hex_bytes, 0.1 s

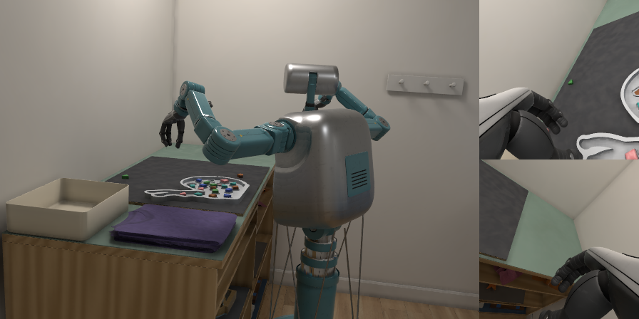R 363 325 2433, 0 100 0, -76 0 65, 38, tips 15 20 124, 24 73 125, 7 73 125. L -224 331 1779, 0 100 0, 77 0 -64, 34, tips 15 -23 124, 24 -71 125, 6 -71 125. Base. Camera 1406, 1 21 98, 100 -5 0

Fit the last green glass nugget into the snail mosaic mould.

8008008008008008009B98008008008008008008008008008346DC85E7FB8027E8A67800800800800800800800800800800800800
